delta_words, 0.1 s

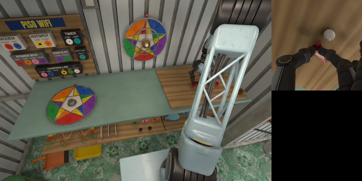R 447 669 691, 0 100 0, 53 0 -85, 6, tips 0 -16 175, 30 110 168, 0 13 178, -30 110 168. Base. Camera 723, 0 75 66, 100 0 0

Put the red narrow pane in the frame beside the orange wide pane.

R left 19 up 40 near 3 ccw 2 close 6t500515494i500492505m500478490r500492505
